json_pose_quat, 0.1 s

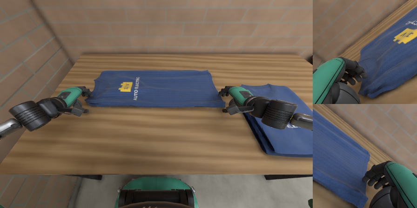R 482 -308 37, 30 1 -95, 95 -1 30, 61, tips 15 9 124, 21 84 125, 4 85 125, -13 85 122, -28 87 109. L 479 312 40, 32 -1 -95, -95 -2 -32, 60, tips 15 -9 124, 21 -84 125, 4 -85 125, -12 -85 121, -28 -87 109. Base. Head 0 42. Camera 165 0 447, 60 0 -80, 0 -100 0
{"right": {"position": [0.482, -0.308, 0.037], "rotation": [0.104, 0.701, 0.696, 0.113], "gripper": 0.061, "thumb": [0.015, 0.009, 0.124], "index": [0.021, 0.084, 0.125], "middle": [0.004, 0.085, 0.125], "ring": [-0.013, 0.085, 0.122], "little": [-0.028, 0.087, 0.109]}, "left": {"position": [0.479, 0.312, 0.040], "rotation": [0.110, -0.703, 0.693, -0.118], "gripper": 0.060, "thumb": [0.015, -0.009, 0.124], "index": [0.021, -0.084, 0.125], "middle": [0.004, -0.085, 0.125], "ring": [-0.012, -0.085, 0.121], "little": [-0.028, -0.087, 0.109]}, "base": [0.000, 0.000, 0.000], "head": [-0.001, 0.734]}

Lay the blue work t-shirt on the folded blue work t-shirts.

{"left": {"position": [0.478, 0.311, 0.039], "rotation": [0.107, -0.703, 0.694, -0.115]}}
